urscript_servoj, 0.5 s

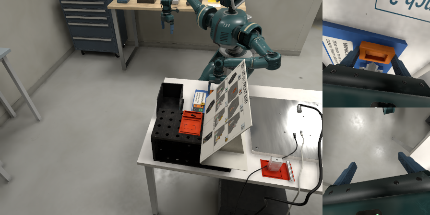R joints -15 127 29 113 127 -84 36, 370 -307 267, 0 0 -100, 0 100 0, 110. L joints 94 66 -109 126 -111 81 -74, 391 297 43, 18 18 -97, -69 73 1, 79. Torso joints 255. Base. Camera 1318 1115 1022, -38 -63 -68, -84 55 -4
servoj([-0.2601, 2.2227, 0.5004, 1.9796, 2.2123, -1.4686, 0.6255]) # right
rq_move(0) # right
servoj([1.6474, 1.1514, -1.8976, 2.1988, -1.9442, 1.4218, -1.2854]) # left
rq_move(71) # left
set_torso([0.255])
set_base([0.000, 0.000, 0.0000])

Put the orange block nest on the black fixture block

servoj([1.7424, 1.1964, -1.8165, 2.2088, -1.8162, 1.5309, -1.3387]) # left
rq_move(94) # left
set_base([0.000, 0.000, 0.0001])
